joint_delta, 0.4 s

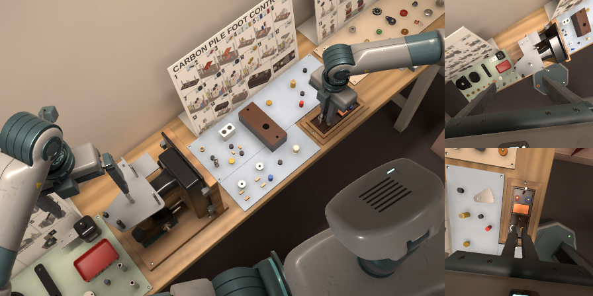R joints 83 41 -92 116 -97 87 -35, 527 -180 46, 0 0 -100, -94 -35 0, 14. L joints 160 74 -120 117 -56 115 -134, 360 451 400, 0 0 -100, 0 -100 0, 128. Torso joints 623. Base. Camera -54 238 1260, 44 -7 -90, -33 -94 -9

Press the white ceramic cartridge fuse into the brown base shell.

R499502500504498498502499 L500498500498501501500500 T499 B500500500
